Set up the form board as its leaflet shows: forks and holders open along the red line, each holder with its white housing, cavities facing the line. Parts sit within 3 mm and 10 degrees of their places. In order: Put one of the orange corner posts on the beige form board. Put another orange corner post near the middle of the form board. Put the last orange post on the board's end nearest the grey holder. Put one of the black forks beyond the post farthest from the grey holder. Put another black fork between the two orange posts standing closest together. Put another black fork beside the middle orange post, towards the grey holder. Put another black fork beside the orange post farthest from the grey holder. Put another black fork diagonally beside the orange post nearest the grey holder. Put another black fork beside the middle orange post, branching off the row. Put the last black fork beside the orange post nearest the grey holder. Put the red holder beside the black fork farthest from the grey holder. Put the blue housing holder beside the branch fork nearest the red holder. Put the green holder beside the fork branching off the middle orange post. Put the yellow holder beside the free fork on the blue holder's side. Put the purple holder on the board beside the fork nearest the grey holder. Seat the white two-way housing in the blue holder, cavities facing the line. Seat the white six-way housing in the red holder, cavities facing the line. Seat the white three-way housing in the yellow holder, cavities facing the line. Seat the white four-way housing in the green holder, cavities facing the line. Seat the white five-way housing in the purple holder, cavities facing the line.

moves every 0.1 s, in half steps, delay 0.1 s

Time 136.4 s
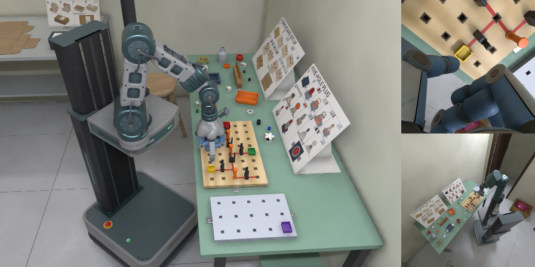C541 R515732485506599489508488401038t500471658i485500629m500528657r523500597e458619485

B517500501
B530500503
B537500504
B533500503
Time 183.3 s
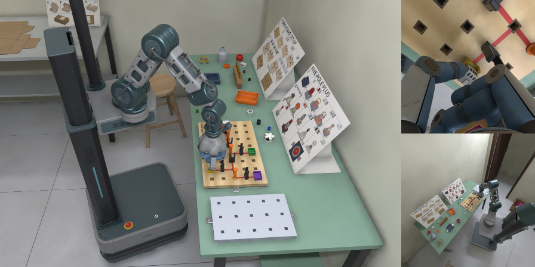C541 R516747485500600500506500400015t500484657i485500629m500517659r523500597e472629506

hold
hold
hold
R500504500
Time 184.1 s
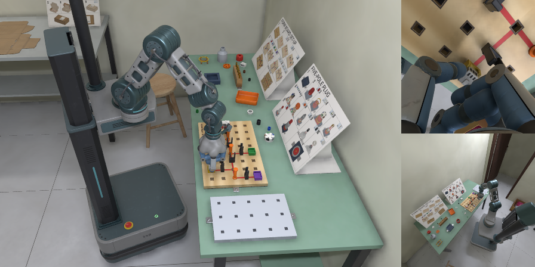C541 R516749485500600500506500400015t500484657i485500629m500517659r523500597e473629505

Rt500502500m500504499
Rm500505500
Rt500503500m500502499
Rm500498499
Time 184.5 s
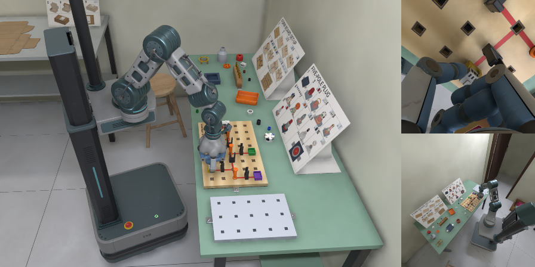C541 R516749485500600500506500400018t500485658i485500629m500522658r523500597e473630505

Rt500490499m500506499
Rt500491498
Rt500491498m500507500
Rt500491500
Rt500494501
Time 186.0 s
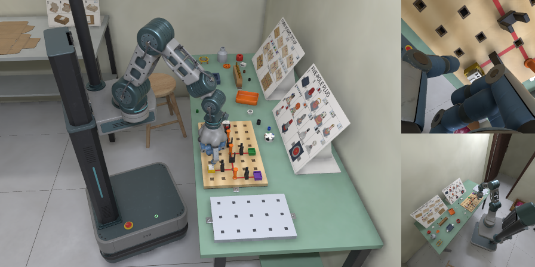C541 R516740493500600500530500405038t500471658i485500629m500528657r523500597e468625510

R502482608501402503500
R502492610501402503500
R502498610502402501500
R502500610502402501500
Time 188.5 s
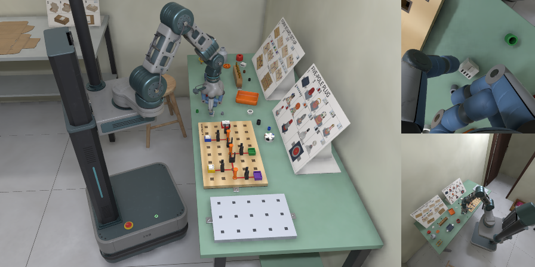C541 R518751580500600500515500599038t500471658i485500629m500528657r523500597e483629553

R500520500
hold
R500502500
hold
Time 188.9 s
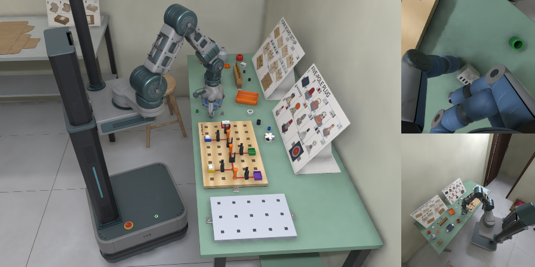C541 R518756580500600500515500599038t500471658i485500629m500528657r523500597e485631555

hold
Rt500509500m500493501
hold
Rm500493500
hold
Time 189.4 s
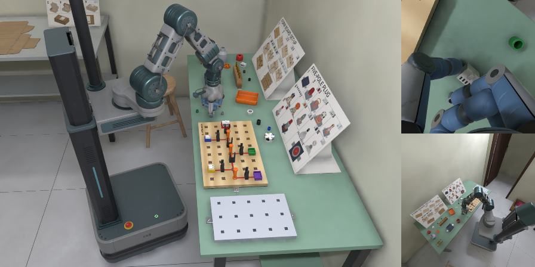C541 R518756580501600500515500599027t500478658i485500629m500524658r523500597e485631555

hold
Rm500498499
Rt500501499m500497498
Rm500496498
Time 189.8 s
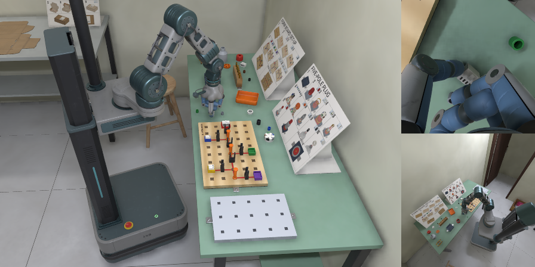C541 R518756580501600500515500599023t500480658i485500629m500521658r523500597e485631555

Rm500495498
Rt500502499
hold
Rt500503499m500497499
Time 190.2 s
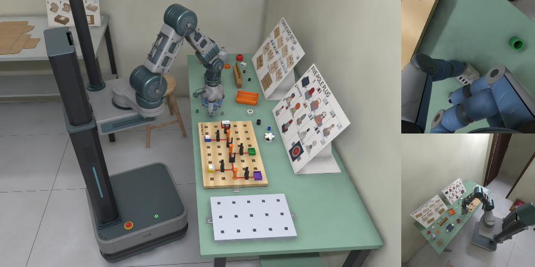C541 R518756580501600500515500599021t500479657i485500629m500519657r523500597e485631555

Rm500497500
R500488500
R500464500
R506442489500514500500
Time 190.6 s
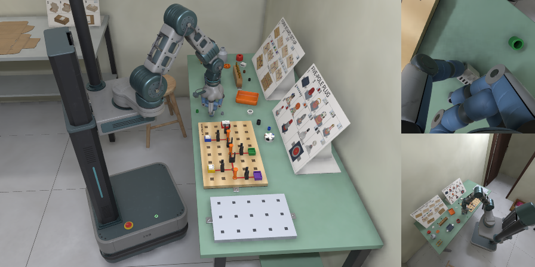C541 R518755580500600500515500599021t500480657i485500629m500520658r523500597e485630555

R515428473500538500500
R527434456500562500500
R535450440500580500500
R542468430499592502500
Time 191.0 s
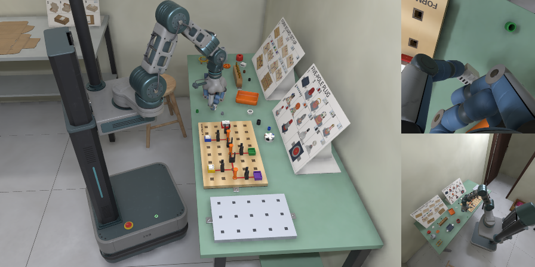C541 R521741575501600500539499592021t500480657i485500629m500520658r523500597e478625547

R547480423499594502500
R547488421500594500500
R545494420500594500500
R547498423500594500500e519512468
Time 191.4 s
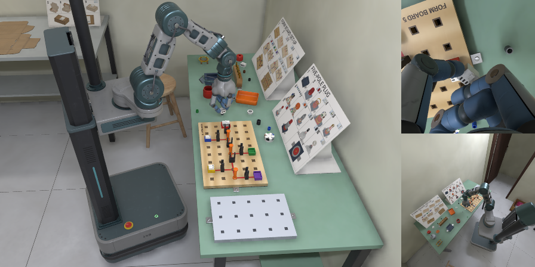C541 R530736559500600500589500546021t500480657i485500629m500520658r523500597e479624540

R547500423500594500500
R545500420498594499500
R547500423498592499500
R548502423499592497500
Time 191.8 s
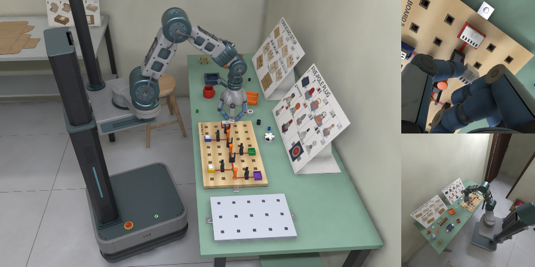C541 R540736542499600500598501478021t500480657i485500629m500520658r523500597e484627533

R545502422501594498500
R545506422500594500500
R547510423498594499500
R545518427498588499500e535532470
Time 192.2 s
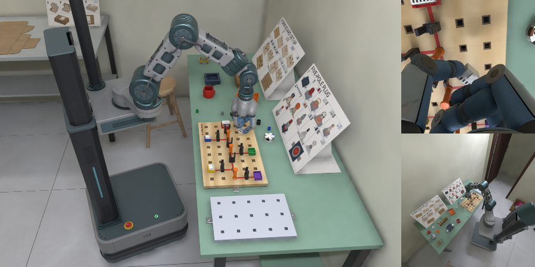C541 R550736526499600501561501421021t500480657i485500629m500520658r523500597e491630528

R539528433499578497500
R528538448499556497500
R517542474499528497500
R507532492
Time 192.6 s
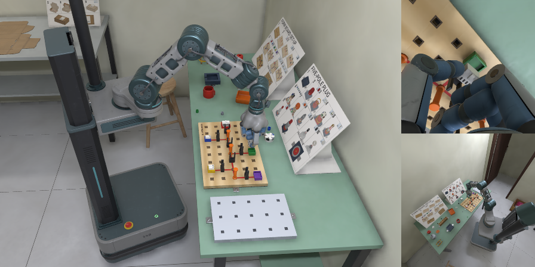C541 R558742512500600500510500400021t500480657i485500629m500520658r523500597e499637522

R501514498
hold
hold
hold
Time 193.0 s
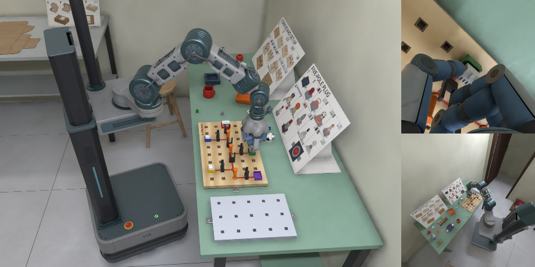C541 R559746510500600500506500400021t500480657i485500629m500520658r523500597e501639521

R502500501
R504500501
R504502501
R500506500
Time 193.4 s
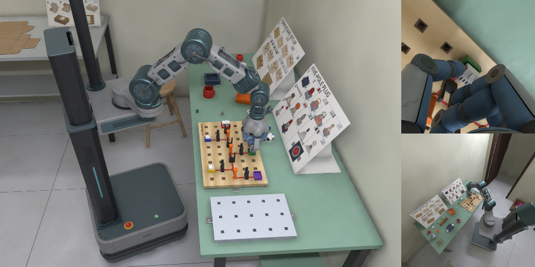C541 R559746511500600500507500400021t500480657i485500629m500520658r523500597e501639521

R500508500
R500508500
hold
hold
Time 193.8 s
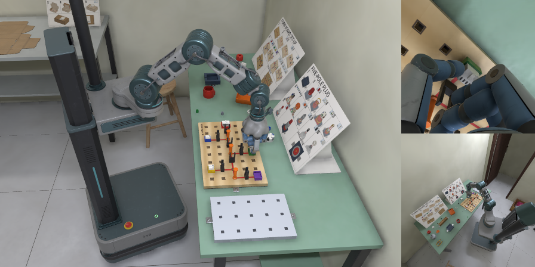C541 R559748511500600500507500400021t500480657i485500629m500520658r523500597e502640521

hold
R497506501
R497510501
R500508500
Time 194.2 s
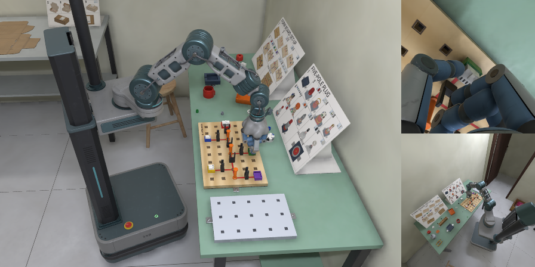C541 R559749511500600500507500400021t500480657i485500629m500520658r523500597e502640521

hold
hold
Rt500488500m500507500
Rt500491497m500506499
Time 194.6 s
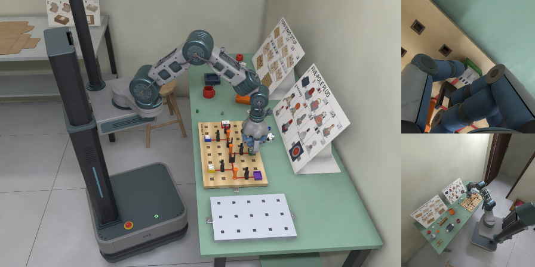C541 R559749511500600500507500400021t500480657i485500629m500520658r523500597e502640521

Rt500492497m500506499
Rt500495500m500507500
Rt500498502
hold
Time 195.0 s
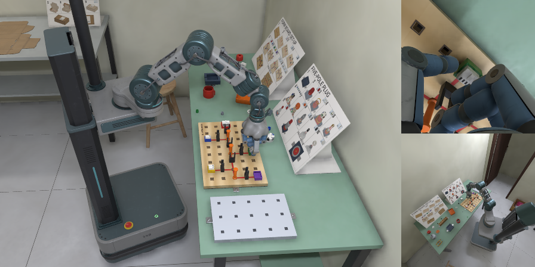C541 R559749511500600500507500400040t500469655i485500629m500528658r523500597e502641521

hold
Rt500501501
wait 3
R500482500
R500464500
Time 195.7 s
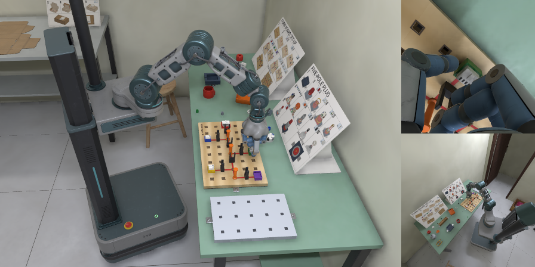C541 R559749511500600500507500400042t500470658i485500629m500531658r523500597e502641521

R499452502
R499454502
R500470500
hold
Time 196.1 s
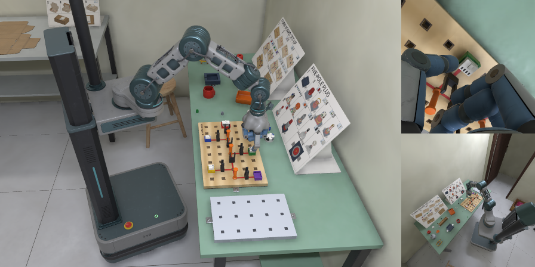C541 R559741511501600500507500400042t500470658i485500629m500531658r523500597e499637522

hold
hold
hold
B504500501
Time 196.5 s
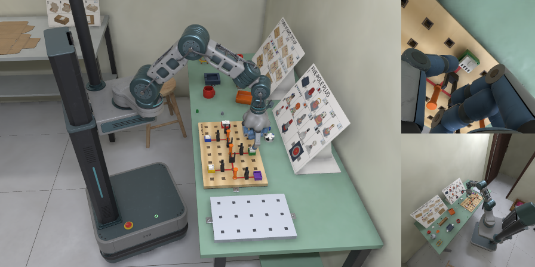C541 R559739511500600500507500400042t500470658i485500629m500531658r523500597e498636522

B516500502
B531500503
B543500505
B550500507
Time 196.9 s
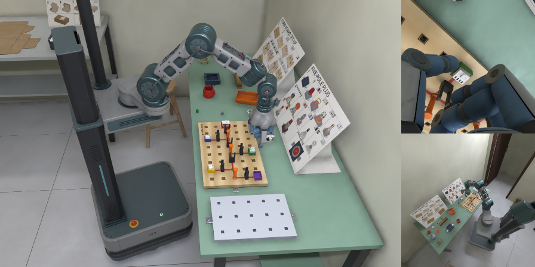C541 R568739515501600500507500400042t500470658i485500629m500531658r523500597e505636525

B549501507
B541501505
B529500502
B514500499
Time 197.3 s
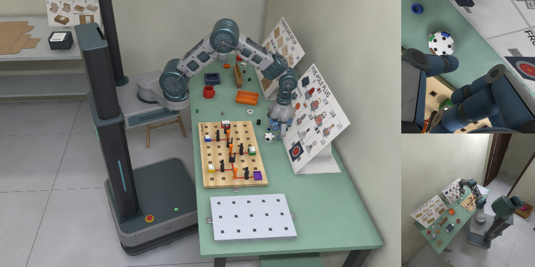C541 R587740526500600500509500400042t500470658i485500629m500531658r523500597e525636535

hold
hold
hold
hold
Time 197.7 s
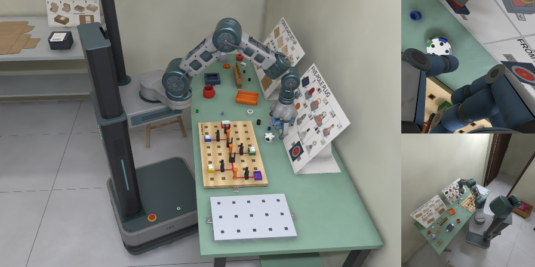C541 R588739526500600500509500400042t500470658i485500629m500531658r523500597e528636536

R495500528500498500500 B500500500
R491500558500494500500
R488498593500488500500
R486498613500484500500
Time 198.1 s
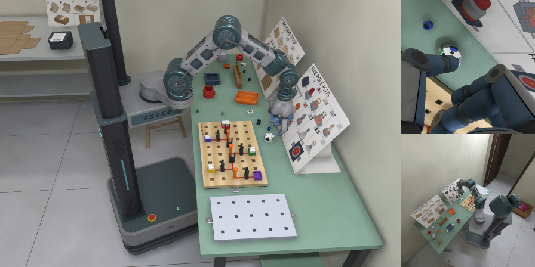C541 R588739535500600500512500401042t500470658i485500629m500531658r523500597e527635539

R482500625500482500500
R480500630500482500500
R482500631500482500500
R483500629499482502500e497498560
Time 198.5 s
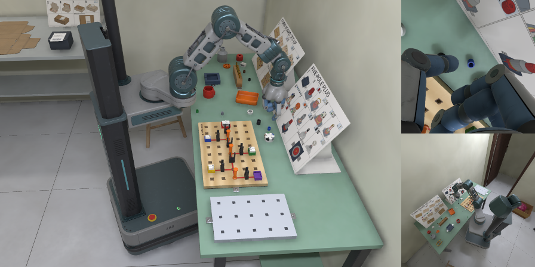C541 R584739561501600500524499403042t500470658i485500629m500531658r523500597e526631552

R483500629501480503500
R481500628502480501500
R482500631500482500500
R482500631500482500500
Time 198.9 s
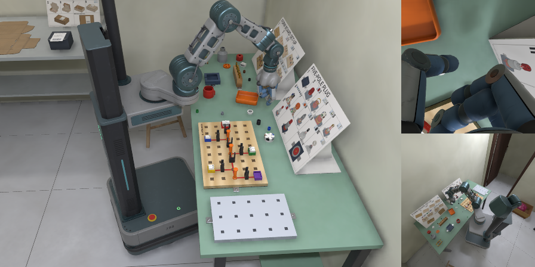C541 R580739589500600500538500408042t500470658i485500629m500531658r523500597e526631565

R483500629502480501500
R483500629502480501500
R483500629500482500500
R483500629500482500500e503520573
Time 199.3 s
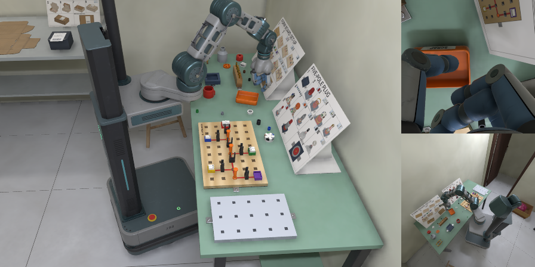C541 R576739617500600500550500414042t500470658i485500629m500531658r523500597e527632581

R481500628500482500500e501526572
R481500628502482501500
R482500631503480499500
R485500630501480498500
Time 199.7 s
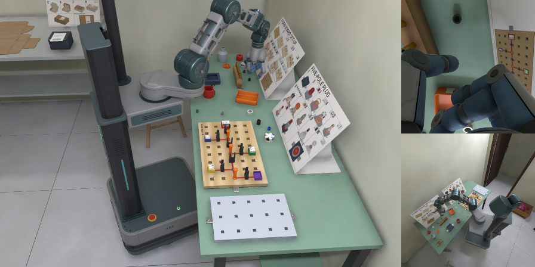C541 R573739644500600500562500421042t500470658i485500629m500531658r523500597e528638598

R483500627500482500500
R483500629500482500500
R481502628501482498500
R481506627503482499500
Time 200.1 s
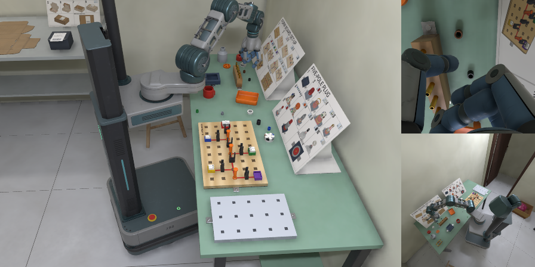C541 R569739672500600499572500431042t500470658i485500629m500531658r523500597e529645617

R483514615502482501500
R487522597500486500500
R491532566501492498500
R494536536
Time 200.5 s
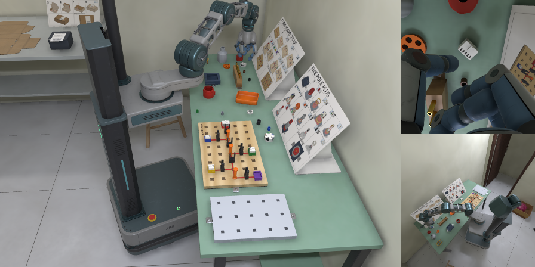C541 R566743695499600499580500439042t500470658i485500629m500531658r523500597e527656636

R500526513
R503510503503500499500
hold
hold
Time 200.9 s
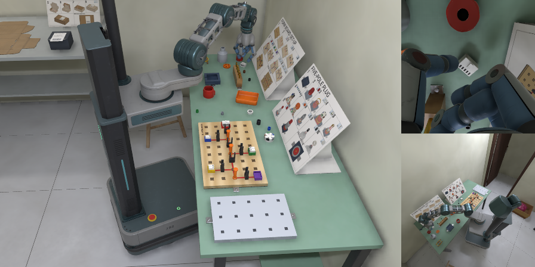C541 R565748698500600500580500440042t500470658i485500629m500531658r523500597e527661641

hold
R498510499
R498520499500502500500e503514499
R498530499
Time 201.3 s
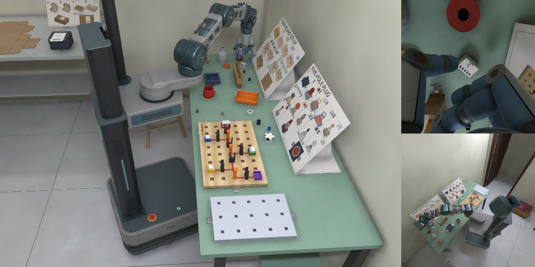C541 R565749698500600500580500440042t500470658i485500629m500531658r523500597e527661641

R501532498
R498528499
R500520500
hold
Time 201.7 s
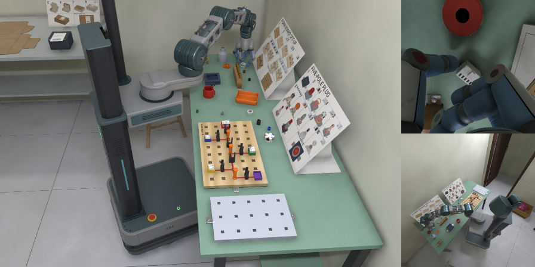C541 R565755698500600500579500439042t500470658i485500629m500531658r523500597e528665641

hold
hold
hold
R500500500t500508500m500492500
hold
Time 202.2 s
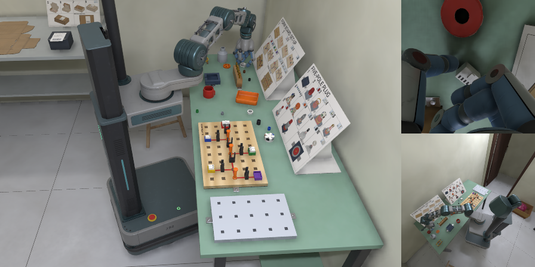C541 R565756698500600500579500439041t500470658i485500629m500530658r523500597e528665641

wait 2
Rm500498500
Rt500502500m500497499
Rm500495498
Rt500503499m500495497
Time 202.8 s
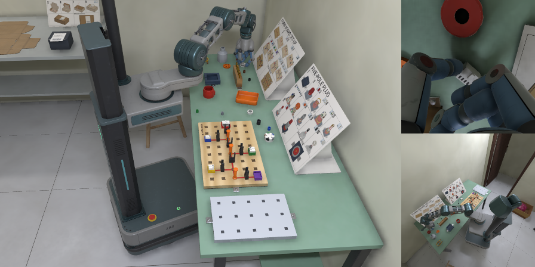C541 R565756698500600500579500439027t500477658i485500629m500523658r523500597e528665641

Rt500503498m500494496
hold
Rt500503497
Rt500504498m500495499
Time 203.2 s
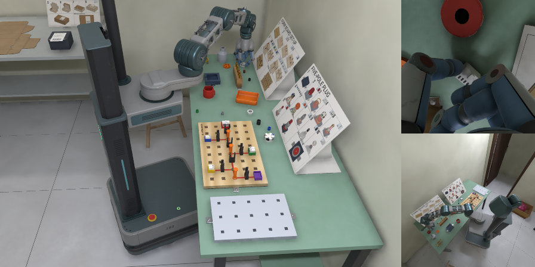C541 R565756698500600500579500439025t500478657i485500629m500522656r523500597e528665641

hold
R500486500
R500462500
R499438485500502500500
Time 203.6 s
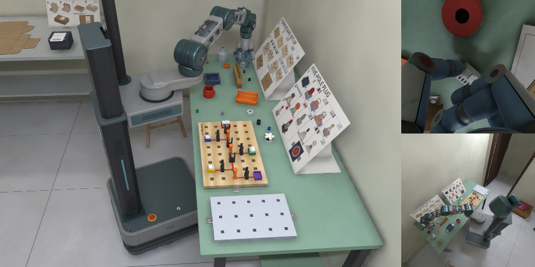C541 R565753698500600500579500439025t500478657i485500629m500523658r523500597e528665641

R500424462500504500500
R500428430500508500500
R499446401499512502500
R500466380499514502500e498436398
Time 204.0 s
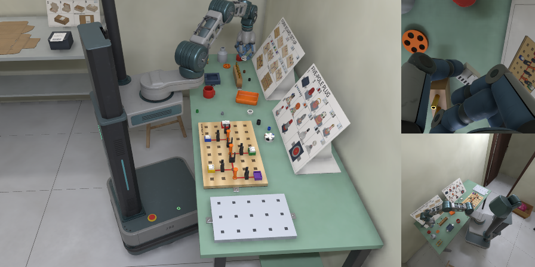C541 R565739688501600501577500436025t500478657i485500629m500523658r523500597e526653633

R500484372499514502500
R499494369499514502500
R496498370497514501500
R496500370497514501500
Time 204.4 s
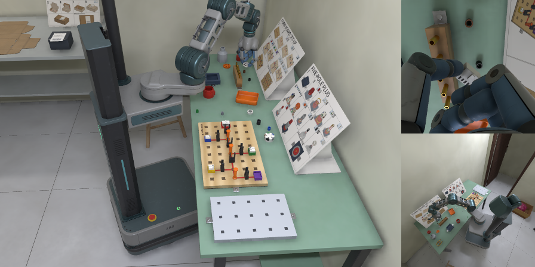C541 R565736661500600501570500428025t500478657i485500629m500523658r523500597e525640611

R499500369499514502500
R498500371499514502500
R498500371499514502500
R498500371497514501500
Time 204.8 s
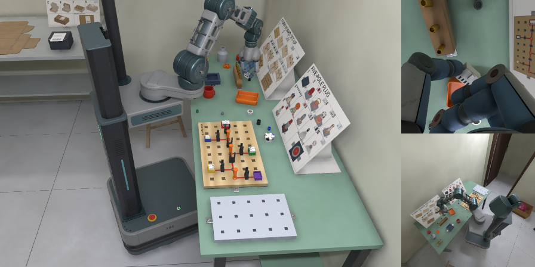C541 R564736633500600501562500422025t500478657i485500629m500523658r523500597e522631592

R498498371497514501500e480482415
R498498371500514500500
R498500371500514500500
R498502373499514502500
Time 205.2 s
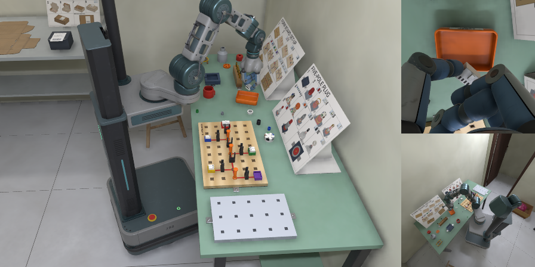C541 R564736605501600501554500416025t500478657i485500629m500523658r523500597e517627574

R498500373497514501500
R498498371498514499500
R498500371500514500500
R498500371499514502500
